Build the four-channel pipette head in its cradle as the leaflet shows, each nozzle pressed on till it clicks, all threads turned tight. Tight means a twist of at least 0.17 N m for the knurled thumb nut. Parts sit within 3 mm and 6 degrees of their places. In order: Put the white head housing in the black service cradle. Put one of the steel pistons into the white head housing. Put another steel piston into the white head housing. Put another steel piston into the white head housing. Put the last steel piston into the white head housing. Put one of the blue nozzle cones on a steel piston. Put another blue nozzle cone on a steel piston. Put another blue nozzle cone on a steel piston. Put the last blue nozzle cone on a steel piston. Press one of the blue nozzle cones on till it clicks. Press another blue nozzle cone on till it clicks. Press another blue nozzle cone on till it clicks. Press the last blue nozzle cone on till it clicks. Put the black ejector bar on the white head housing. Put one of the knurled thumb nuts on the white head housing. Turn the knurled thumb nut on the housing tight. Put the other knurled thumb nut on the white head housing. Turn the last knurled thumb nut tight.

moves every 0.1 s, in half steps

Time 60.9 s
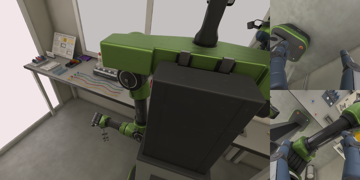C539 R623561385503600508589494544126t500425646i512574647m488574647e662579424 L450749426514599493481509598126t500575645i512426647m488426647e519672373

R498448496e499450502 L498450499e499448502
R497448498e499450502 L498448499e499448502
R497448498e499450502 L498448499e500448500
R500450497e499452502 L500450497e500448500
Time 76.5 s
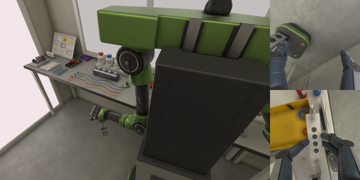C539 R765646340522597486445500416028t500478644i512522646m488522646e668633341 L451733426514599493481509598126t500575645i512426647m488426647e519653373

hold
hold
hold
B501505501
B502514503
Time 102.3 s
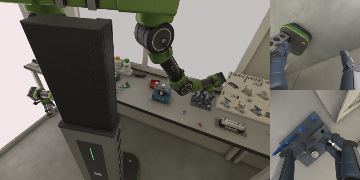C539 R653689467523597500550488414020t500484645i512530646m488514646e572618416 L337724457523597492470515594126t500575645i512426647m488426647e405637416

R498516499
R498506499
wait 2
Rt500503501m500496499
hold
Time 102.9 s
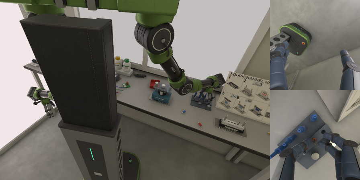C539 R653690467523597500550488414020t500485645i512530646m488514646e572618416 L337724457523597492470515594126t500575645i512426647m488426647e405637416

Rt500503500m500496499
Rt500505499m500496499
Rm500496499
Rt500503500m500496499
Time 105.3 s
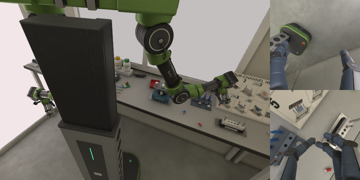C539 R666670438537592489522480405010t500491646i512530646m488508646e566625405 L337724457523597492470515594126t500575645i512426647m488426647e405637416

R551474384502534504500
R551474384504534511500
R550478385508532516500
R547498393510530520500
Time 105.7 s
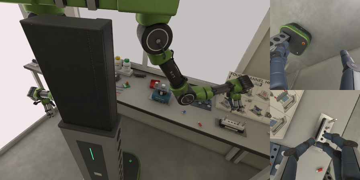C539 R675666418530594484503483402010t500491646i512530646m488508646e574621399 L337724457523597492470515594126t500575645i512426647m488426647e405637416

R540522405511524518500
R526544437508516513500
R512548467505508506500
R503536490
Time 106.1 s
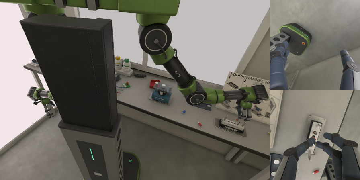C539 R680672405519597487493488401010t500491646i512530646m488508646e582615393 L337724456523597492470515594126t500575645i512426647m488426647e405637416

R497516498500502500500
hold
hold
hold
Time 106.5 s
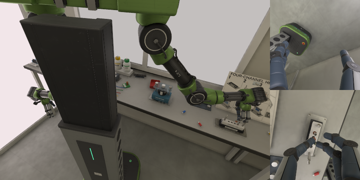C539 R680674405519597486492488401010t500491646i512530646m488508646e582614393 L337724457523597492470515594126t500575645i512426647m488426647e405637416

R500508500499500502500
R500516500498500503500
R498524499
R497526500
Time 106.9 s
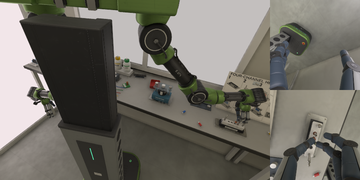C539 R680677405517597486492487401010t500491646i512530646m488508646e583613394 L337724457523597492470515594126t500575645i512426647m488426647e405637416

R496528499
R497524500
R497516498 L498500499
hold
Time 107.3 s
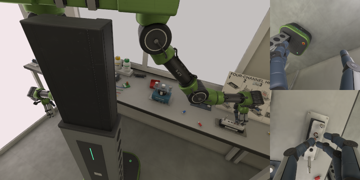C539 R680682405517597485492487401010t500491646i512530646m488508646e584613394 L337724457523597492470515594126t500575645i512426647m488426647e405637416

hold
R498498499
hold
Rt500497499m500503499
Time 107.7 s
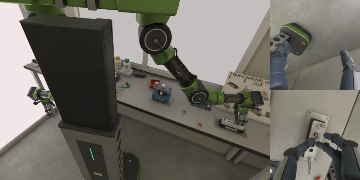C539 R680682405517597485492487401010t500491646i512530646m488508646e584613394 L337724457523597492470515594126t500575645i512426647m488426647e405637416

Rm500503500
Rt500497499
Rt500496499m500503499
Rt500495500m500504500
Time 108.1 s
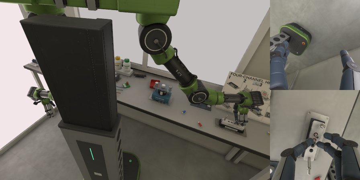C539 R680682405517597485492487401015t500488644i512530646m488510645e584613394 L337724457523597492470515594126t500575645i512426647m488426647e405637416

Rt500497501m500504501
hold
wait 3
R498474499
R497450500498498499500
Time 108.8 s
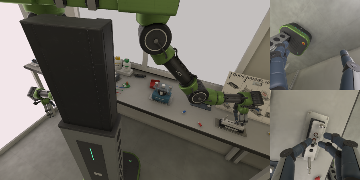C539 R680681405517597485492487401020t500485645i512530646m488514646e584613394 L337724457523597492470515594126t500575645i512426647m488426647e405637416

R492426511498496496500
R481422526495492494500
R465444554491486486500
R451474580487478481500
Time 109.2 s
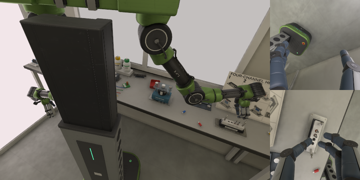C539 R678669409522596484495484401020t500485645i512530646m488514646e579617396 L337723456523597492470515594126t500575645i512426647m488426647e405637416

R438504601487474478500
R435514609490472480500
R435522609493470485500
R438522608497470490500
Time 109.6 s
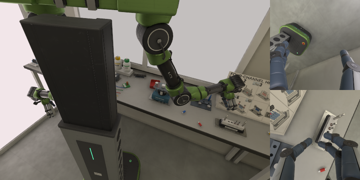C539 R668671428536591482509477403020t500485645i512530646m488514646e566625402 L337724457523597492470515594126t500575645i512426647m488426647e405637416

R439524606500470497500
R439522606503470502500
R439522606504470508500
R440522608505470514500
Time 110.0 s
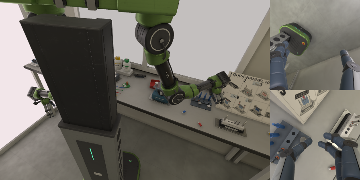C539 R657675447539591489527477406020t500485645i512530646m488514646e560627407 L337724457523597492470515594126t500575645i512426647m488426647e405637416

R442522606506470519500
R444522603507472525500
R450518588505476524500
R461512570506480519500
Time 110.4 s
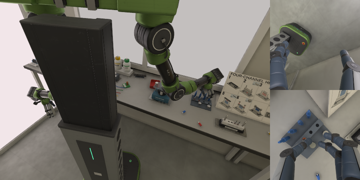C539 R647679466528596497545484412020t500485645i512530646m488514646e562625413 L337724457523597492470515594126t500575645i512426647m488426647e405637416

R475506541503488512500
hold
hold
hold
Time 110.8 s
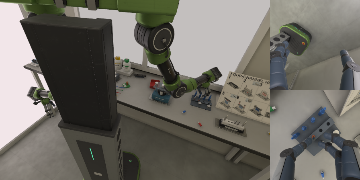C539 R644680471523597500550488414020t500485645i512530646m488514646e564623415 L337724457523597492470515594126t500575645i512426647m488426647e405637416

hold
hold
hold
R501500498
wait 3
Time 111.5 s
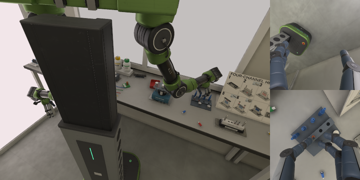C539 R644680471523597500550488414020t500485645i512530646m488514646e564623415 L337724457523597492470515594126t500575645i512426647m488426647e405637416

R498514499
R497528498
R497540498
R497540498
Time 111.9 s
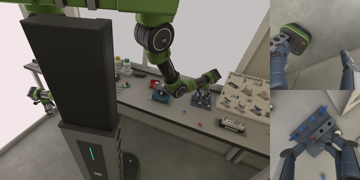C539 R644684471523597500550488414020t500485645i512530646m488514646e564623415 L337724457523597492470515594126t500575645i512426647m488426647e405637416

R500536497
R500528497
R500516497
hold
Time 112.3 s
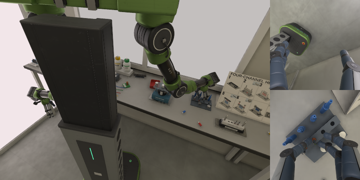C539 R644690471523597500550488414020t500485645i512530646m488514646e565623415 L337724457523597492470515594126t500575645i512426647m488426647e405637416

R498500499
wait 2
Rt500504500m500496499
hold
Rt500504500
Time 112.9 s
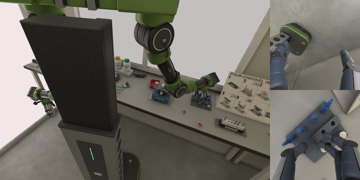C539 R644690471523597500550488414016t500487645i512530646m488512646e565623415 L337724457523597492470515594126t500575645i512426647m488426647e405637416

Rt500504500m500496500
Rm500496500
hold
Rm500495499
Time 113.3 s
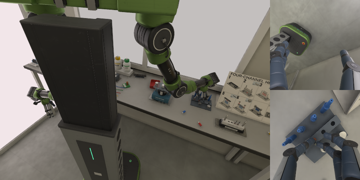C539 R644690471523597500550488414012t500490646i512530646m488509646e565623415 L337724457523597492470515594126t500575645i512426647m488426647e405637416

Rt500502499m500494498
Rm500494497
Rt500503499m500494497
Rt500504499m500494497
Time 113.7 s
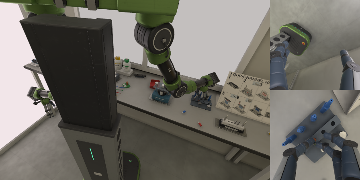C539 R644690471523597500550488414011t500490646i512530646m488507645e565623415 L337724457523597492470515594126t500575645i512426647m488426647e405637416

Rt500505498
hold
R498494499
R500474497
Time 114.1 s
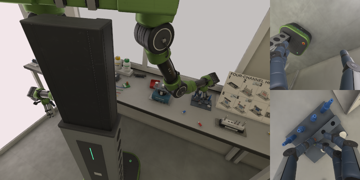C539 R644690471523597500550488414010t500491645i512530646m488507645e565623415 L337724457523597492470515594126t500575645i512426647m488426647e405637416

R501450496
R507426480501504496500
R516418462500510490500
R529430430499518482500
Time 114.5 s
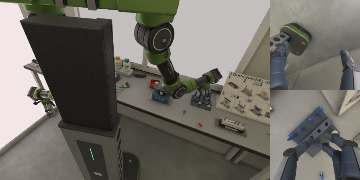C539 R646680469525597500548487413010t500491645i512530646m488507645e563624414 L337724457523597492470515594126t500575645i512426647m488426647e405637416

R542450406498526476500
R551466391498530476500
R555472384497532480500
R557474383497532488500
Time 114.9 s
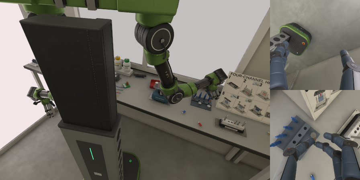C539 R654672451537593494531481407010t500491645i512530646m488507645e559628407 L337724457523597492470515594126t500575645i512426647m488426647e405637416

R557476383498532493500
R557476383498532499500
R557474383502532504500
R559474382506532512500
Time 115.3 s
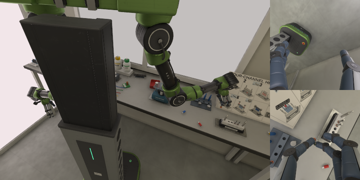C539 R664668431537592486512480403010t500491645i512530646m488507645e563627402 L337724457523597492470515594126t500575645i512426647m488426647e405637416

R558478384510532517500
R556498390512530521500
R547522403512526521500
R533542432508518516500
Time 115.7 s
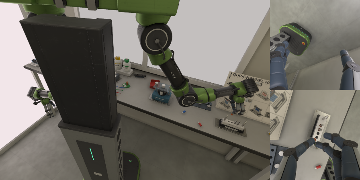C539 R674668412523596486496487401010t500491645i512530646m488507645e575620396 L337724457523597492470515594126t500575645i512426647m488426647e405637416

R515548463
R502536487
hold
R497502500
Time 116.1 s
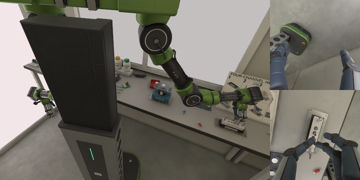C539 R676675407519597487492488401010t500491645i512530646m488507645e578618394 L337724457523597492470515594126t500575645i512426647m488426647e405637416

hold
hold
R500508500
R501518498503500500500
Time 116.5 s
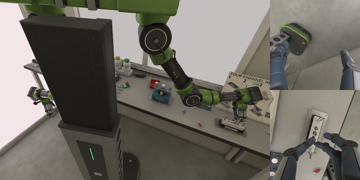C539 R676675407519597487492488401010t500491645i512530646m488507645e578618394 L337724457523597492470515594126t500575645i512426647m488426647e405637416

R500524500
R498526499
R498526499
R497524498
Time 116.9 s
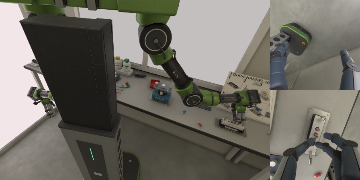C539 R676680407519597488492490401010t500491645i512530646m488507645e578618394 L337724457523597492470515594126t500575645i512426647m488426647e405637416

R497516498
hold
hold
hold
R498498499
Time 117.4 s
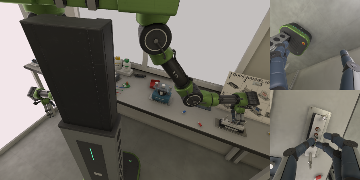C539 R676682407519597488492489401010t500491645i512530646m488507645e578618394 L337724457523597492470515594126t500575645i512426647m488426647e405637416

hold
Rt500497499m500503500
hold
Rt500497499
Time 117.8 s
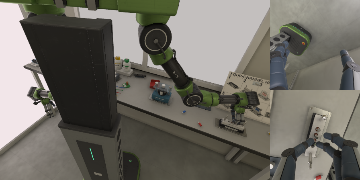C539 R676682407519597488492489401014t500488645i512530646m488509645e578618394 L337724457523597492470515594126t500575645i512426647m488426647e405637416

Rt500496499m500503499
Rt500495500m500504500
Rt500497501m500505501
Rm500503501
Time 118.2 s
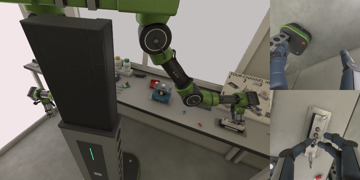C539 R676682407519597488492489401020t500484645i512530646m488513645e578618394 L337724457523597492470515594126t500575645i512426647m488426647e405637416

Rm500501501
Rm500501501
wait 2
R498474499
R497448500
R492424514498498496500
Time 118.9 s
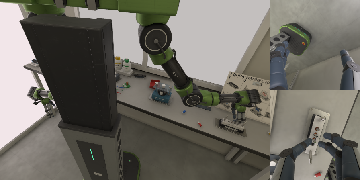C539 R676677407519597488492490401021t500484645i512530646m488515646e578618394 L337724457523597492470515594126t500575645i512426647m488426647e405637416

R483420533496494492500
R470444567492490484500
R457476595488486479500
R447506615487482478500
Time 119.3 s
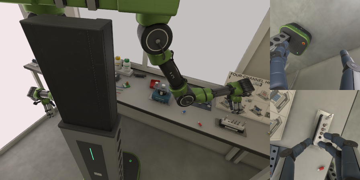C539 R671669420529594485497485401021t500484645i512530646m488515646e571622398 L337724456523597492470515594126t500575645i512426647m488426647e405637416

R445516618488480479500
R441522618492480484500
R438522614494480488500
R432522612498480496500
